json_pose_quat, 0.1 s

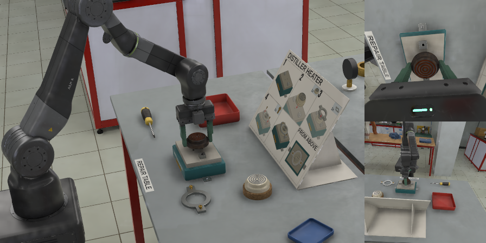R 564 79 87, 0 0 -100, 100 -1 0, 71. Base. Camera 162 -1527 1007, 19 87 -46, 96 -25 -7
{"arm": {"position": [0.564, 0.079, 0.087], "rotation": [0.000, 0.712, 0.702, 0.001], "gripper": 0.071}, "base": [0.000, 0.000, 0.000]}

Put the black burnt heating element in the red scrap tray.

{"arm": {"position": [0.573, 0.101, 0.113], "gripper": 0.061}}
